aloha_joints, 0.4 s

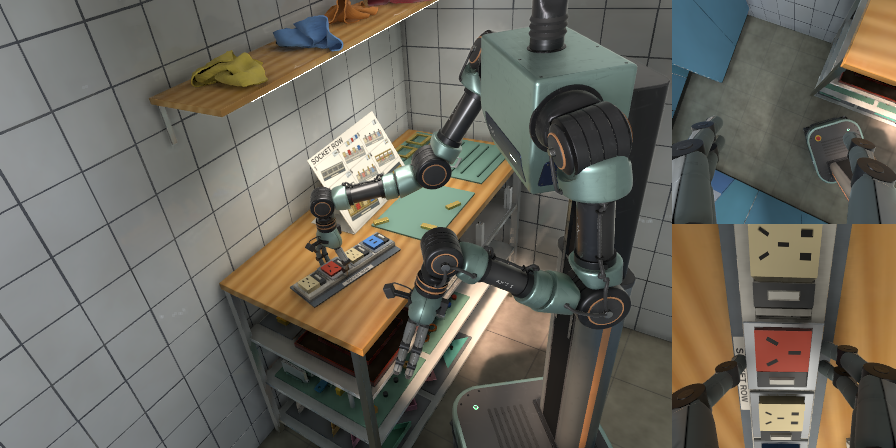R joints 25 2 59 1 -84 48, 548 -257 40, 0 -1 -100, 65 -76 1, 77, tips 0 -49 146, 12 47 147, -12 45 147. L joints -12 5 135 5 -105 72, 384 249 216, 29 0 -96, -35 -93 -11, 126, tips 0 75 145, 12 -74 147, -12 -74 147. Torso joints 885. Base. Camera 454 954 1011, 5 -83 -56, -99 5 -15
[-0.212, 0.091, 2.355, 0.082, -1.840, 1.264, 1.00, 0.000, 0.075, 0.145, 0.012, -0.074, 0.147, -0.012, -0.074, 0.147, 0.443, 0.035, 1.025, 0.024, -1.462, 0.845, 0.61, 0.000, -0.049, 0.146, 0.012, 0.047, 0.147, -0.012, 0.045, 0.147, 0.885, 0.000, 0.000, 0.000]

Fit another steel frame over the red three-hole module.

[-0.212, 0.091, 2.356, 0.082, -1.841, 1.264, 1.00, 0.000, 0.075, 0.145, 0.012, -0.074, 0.147, -0.012, -0.074, 0.147, 0.440, 0.033, 1.026, 0.023, -1.461, 0.837, 0.71, 0.000, -0.054, 0.146, 0.012, 0.053, 0.147, -0.012, 0.053, 0.147, 0.885, 0.000, 0.000, 0.000]
